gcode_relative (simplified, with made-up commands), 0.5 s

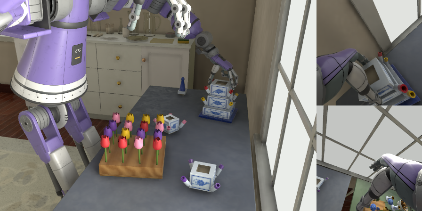R 486 -249 526, 0 0 -100, 100 0 0, 96, tips 15 -12 123, 21 106 124, 4 106 125, -13 107 122. L 425 527 154, 0 0 -100, -100 -5 0, 96, tips 15 11 123, 24 -103 125, 6 -105 125, -10 -40 66. Base. Camera 763 -784 622, -42 82 -40, 89 46 1

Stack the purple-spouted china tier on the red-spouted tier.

T2 G91 G1 X2.4 Y-12.5 Z44.8 A0.0 B0.0 C0.0 S94.4
T2 M100 (thumb) -0.1 -6.0 1.1
T2 M100 (index) -0.5 1.9 0.0
T2 M100 (middle) 0.1 2.2 0.0
